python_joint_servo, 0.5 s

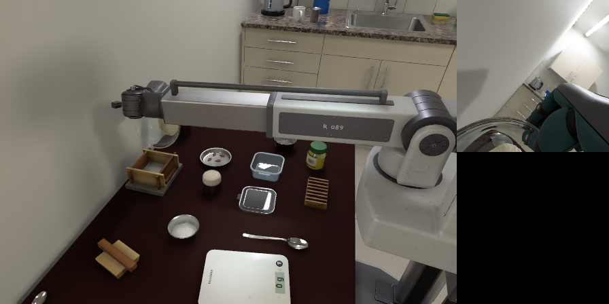R joints -10 87 262 -73 -87 92, 836 -76 235, 11 -57 -81, 16 -80 58, 0, tips 15 39 122, 23 52 120, 6 52 121, -8 29 64, -17 31 56. Torso joints 625. Base. Camera 203 786 768, 32 -74 -58, -92 -40 0
arm.servo_j([-0.167, 1.515, 0.262, -1.267, -1.523, 1.610])
arm.gripper.move(0.000)
arm.move_thumb(0.015, 0.039, 0.122)
arm.move_index(0.023, 0.052, 0.120)
arm.move_middle(0.006, 0.052, 0.121)
arm.move_ring(-0.008, 0.029, 0.064)
arm.move_little(-0.017, 0.031, 0.056)
torso.move(0.625)
base.move(0.000, 0.000, 0.000)

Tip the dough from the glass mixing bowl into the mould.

arm.servo_j([-0.194, 1.480, 0.263, -1.407, -1.540, 1.651])
arm.move_thumb(0.021, 0.078, 0.096)
arm.move_index(0.018, 0.031, 0.111)
arm.move_middle(0.004, 0.037, 0.112)
arm.move_ring(-0.008, 0.029, 0.062)
arm.move_little(-0.016, 0.031, 0.057)
